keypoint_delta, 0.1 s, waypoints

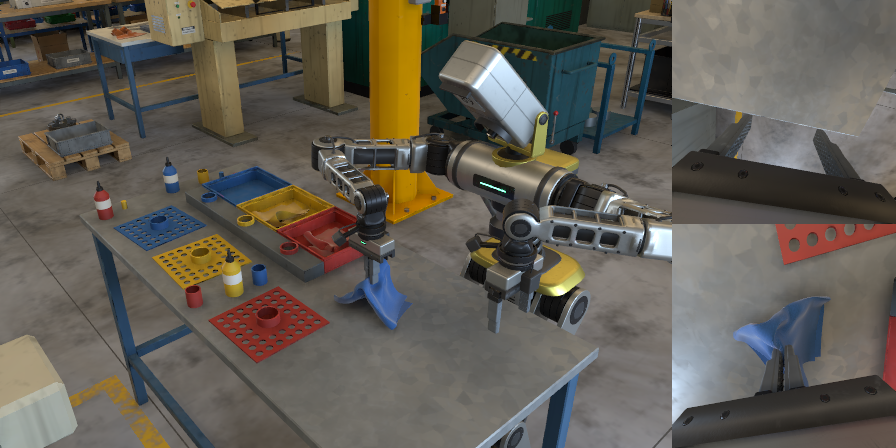R 55 811 1232, 0 100 0, -64 0 77, 4. L 306 722 950, 0 100 0, 77 0 64, 86. Base. Camera 904, -2 47 88, 100 4 0

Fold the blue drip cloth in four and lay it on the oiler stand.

R499475502503500497498500504 L498501500502498500503500500
